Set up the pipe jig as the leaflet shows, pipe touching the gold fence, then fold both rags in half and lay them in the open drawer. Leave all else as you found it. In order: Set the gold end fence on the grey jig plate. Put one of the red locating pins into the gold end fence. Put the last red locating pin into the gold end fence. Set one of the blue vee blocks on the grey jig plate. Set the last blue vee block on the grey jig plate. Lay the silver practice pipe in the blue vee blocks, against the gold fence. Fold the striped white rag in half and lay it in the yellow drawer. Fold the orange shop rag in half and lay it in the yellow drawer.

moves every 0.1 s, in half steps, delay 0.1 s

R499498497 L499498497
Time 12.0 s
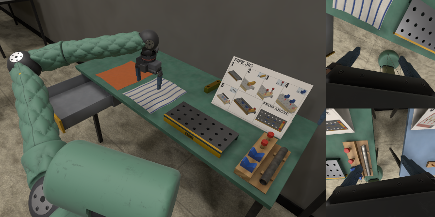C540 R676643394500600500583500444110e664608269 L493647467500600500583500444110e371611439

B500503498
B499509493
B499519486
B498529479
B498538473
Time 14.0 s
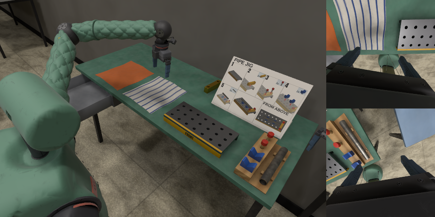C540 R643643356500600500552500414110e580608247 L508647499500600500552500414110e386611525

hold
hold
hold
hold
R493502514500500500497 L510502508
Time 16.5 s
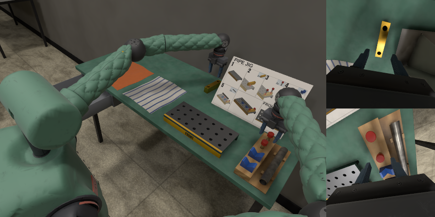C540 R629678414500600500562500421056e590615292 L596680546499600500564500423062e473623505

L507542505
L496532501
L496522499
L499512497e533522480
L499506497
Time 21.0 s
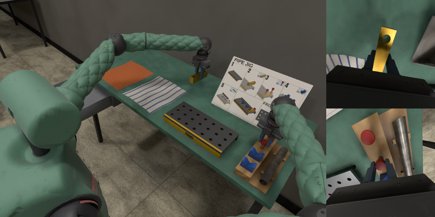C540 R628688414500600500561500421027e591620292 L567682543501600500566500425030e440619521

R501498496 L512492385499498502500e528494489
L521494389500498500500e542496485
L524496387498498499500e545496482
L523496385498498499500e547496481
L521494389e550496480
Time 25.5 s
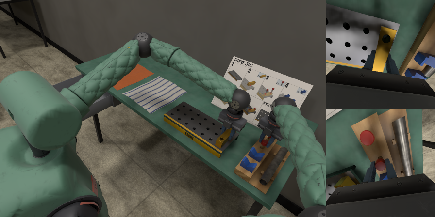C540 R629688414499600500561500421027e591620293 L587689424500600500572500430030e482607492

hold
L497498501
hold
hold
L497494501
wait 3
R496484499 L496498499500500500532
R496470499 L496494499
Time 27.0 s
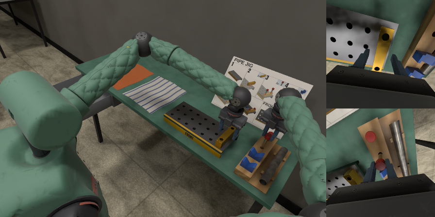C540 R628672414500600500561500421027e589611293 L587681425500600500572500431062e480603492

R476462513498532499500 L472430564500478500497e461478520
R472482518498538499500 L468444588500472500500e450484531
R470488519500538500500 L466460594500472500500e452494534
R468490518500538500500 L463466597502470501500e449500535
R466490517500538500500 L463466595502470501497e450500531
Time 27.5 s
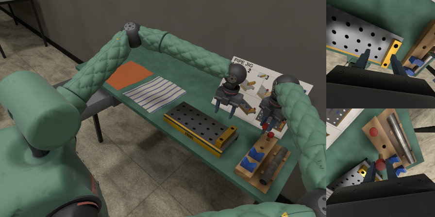C540 R621665419500600500532500405027e587607296 L579665446500600500586500449059e465597500

R464488517501540498500 L463462597500470500500e450502531
R466486517501540498500 L463464597500470500497e454502528
R466488517500540500500 L462464599500470500500e454504526
R466490517500538500500 L463464595500470500500e458504523
R466490517500538500500 L465464598502470501500e461506520
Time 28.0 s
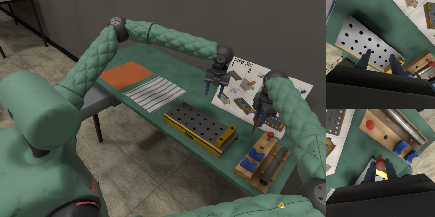C540 R612663424500600499496499400027e585602299 L570656472500600499597500475053e448595508

R469488516500538500500 L463466595502470501497e464504517
R467488516500540500500 L463464595500470500500e464506517
R467488516500538500500 L464464593500470500500e471506515
R467490516500538500500 L464464593502470501500e474506512
R469490514500538500500 L467464592502470501496e478506509
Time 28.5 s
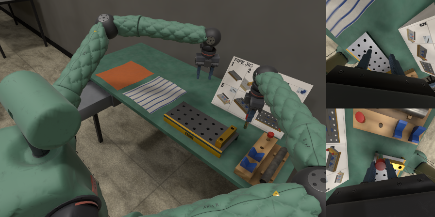C540 R605661428500600499465499406027e583597303 L562649496500600499600500500050e434594513

R469488514500538500500 L470468583502474501500e485506507
R469490516500538500500 L472470577502476501500e489506507
R472492513501534498500 L476474559500480500500e497504503
R478498507501530498500 L481480546501484498500
R484510503502522501500 L487484531503488499500
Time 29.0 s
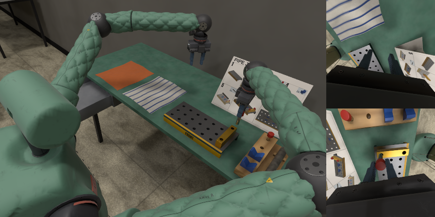C540 R597660433501600499436500423027e580592307 L555642517500600499598500522046e426594515

R489522502502510501500 L491488520502492501500
R496526501500504500500 L495490513
R498520499 L497494508500498500500
R499510497 L497494503
R497504497
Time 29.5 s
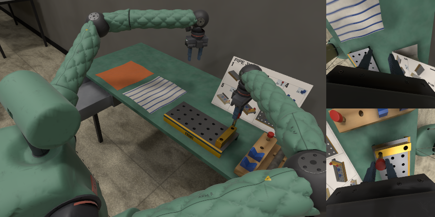C540 R596666434500600499430500429027e581594308 L553640522500600500596500527046e425594516

hold
hold
L499498496
hold
hold
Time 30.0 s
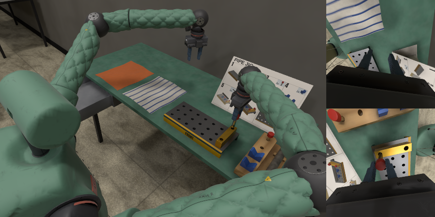C540 R595666434500600499430500429027e581595308 L553640522500600500596500527046e425594516

hold
L499494496
R499496496 L500494494
L500496494
R501496496
hold
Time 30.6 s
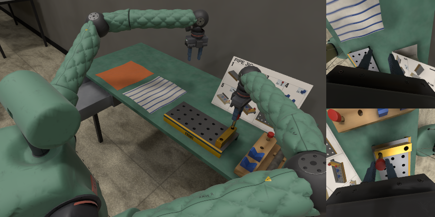C540 R595666433500600499430500429027e581595308 L553640521500600500596500527046e425594516

hold
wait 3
R499498497
R499502497502500501500
R499506497
R499508497e503512516
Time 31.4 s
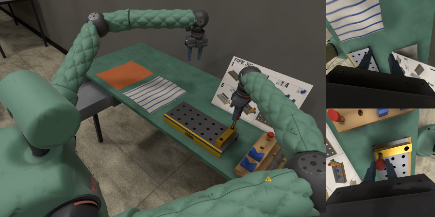C540 R596667434500600500430500429027e582596308 L553640521500600500596500527046e425594516

R499508497
R499506497
R499506497
R499508497
R499508497
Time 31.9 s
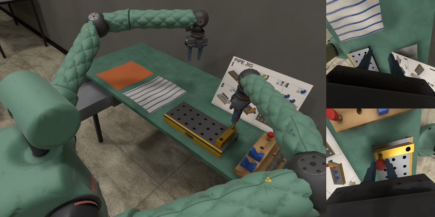C540 R596670434500600500430500429027e582596308 L553640521500600500596500527046e425594516

R499508497
R499506497
R499506496502500501500
R499506496
R499508496
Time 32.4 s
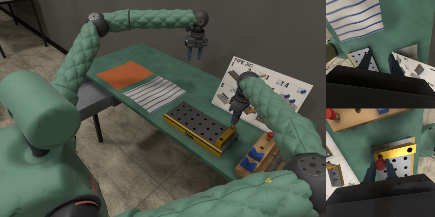C540 R596673434500600500430500429027e583598308 L553640521500600500596500527046e425594516

R499508497
R499508497
R499506497
R499508496
R499508496
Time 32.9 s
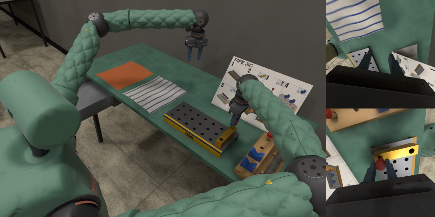C540 R596676434500600500430500429027e583599308 L553640521500600500596500527046e425594516

R499508497
R499506497e501510520
R499506497
R497506497
R497508497
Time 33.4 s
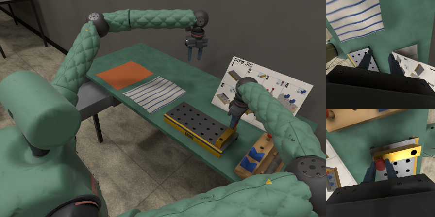C540 R596679434500600500430500429027e583600308 L553640521500600500596500527046e425595516

R499508497
R499508497
R499506497
R499506497
R497506497
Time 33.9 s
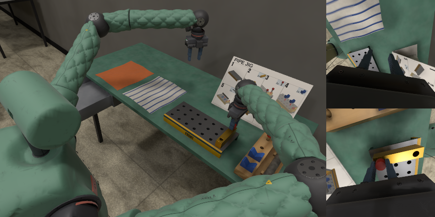C540 R596682434500600500430500429027e584601309 L553640521500600500596500527046e425595516

R497508497
R499506497
hold
hold
R499496497
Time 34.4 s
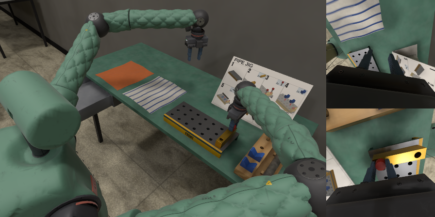C540 R596684433500600500430500429027e584602309 L553640521500600500596500527046e425595516

hold
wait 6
R499496497500500500529
hold
hold
hold
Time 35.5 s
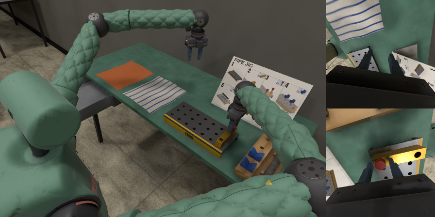C540 R596683434500600500430500429056e584602309 L553640521500600500596500527046e425595516

R499496496
R499484497
R503468497
R517450495
R537444492
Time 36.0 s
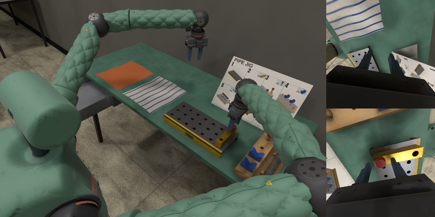C540 R597678433500600500430500429056e584600308 L553640521500600500596500527046e425595516

R569460487e503510510
R592486482e508522513
R603498480e510530519
R602500482
R598498482
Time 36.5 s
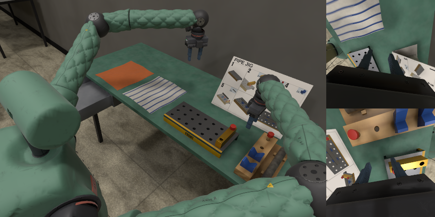C540 R620674430499600500430500429056e585603308 L553640521500600500596500527046e426595516

R592496482
R581496483e507528534
R564500487
R544508490
R525516494
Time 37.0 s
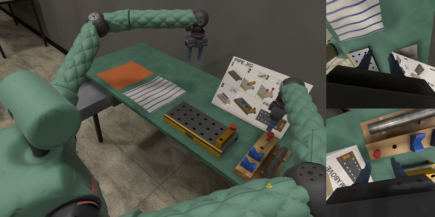C540 R639674427499600500430500429056e586608310 L553640521500600500596500527046e425595516

R510516495
R501514496500502500500
R499508497
R499504497500500500500
hold
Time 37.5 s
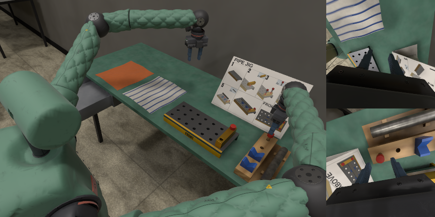C540 R641678426500600500430500429056e587610311 L553640521500600500596500527046e425595516

R499498497
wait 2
R498514499
R498532499501500498500
R499542497
R501536498e504526523
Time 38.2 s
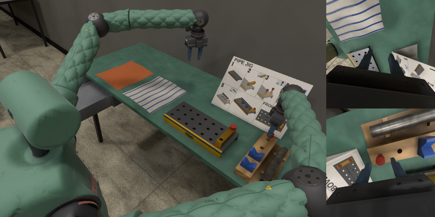C540 R641685427500600500430500429056e588613311 L553640521500600500596500527046e425595516

R499526497
R497512497
hold
hold
R501498498500500500460
R501498498500500500460
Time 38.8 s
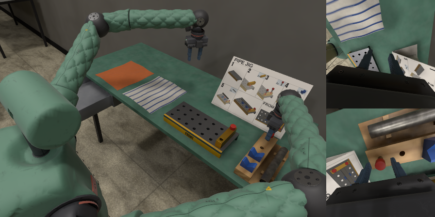C540 R641688427500600500430500429056e588614311 L553640521500600500596500527046e425594516

R499498497500500500460
hold
R499496497500500500465
hold
hold
hold
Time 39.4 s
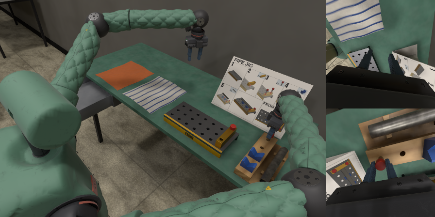C540 R641688427500600500430500429027e588614311 L553640521500600500596500527046e425594516

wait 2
R499484496
R499468496
R499448497
R497432497e492486521
R493416495e489478519
R483410494e488474515
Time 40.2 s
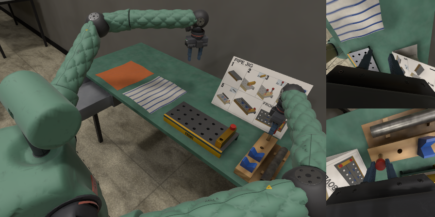C540 R641677427500600500430500429027e586608311 L553640521500600500596500527046e425594516

R453432489e491476497
R421454482e493474478
R402474477e496480471
R397482478e496486471
R395486479e496486475
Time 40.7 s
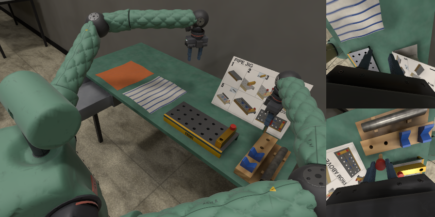C540 R624664424501600500430501429027e584599301 L553640521500600500596500527046e425595516

R396486477e496486477
R396484477e494484481
R396486477e493486483
R395484479e492486487
R399486478501498503500e493488491
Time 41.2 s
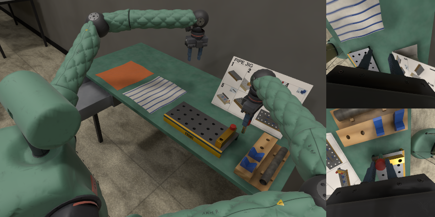C540 R596661419501600500430501429027e581592292 L553640521500600500596500527046e425595516

R413490481e496492494
R430498483e497494501
R455512490e504506508
R479526494e510518514
R493526495
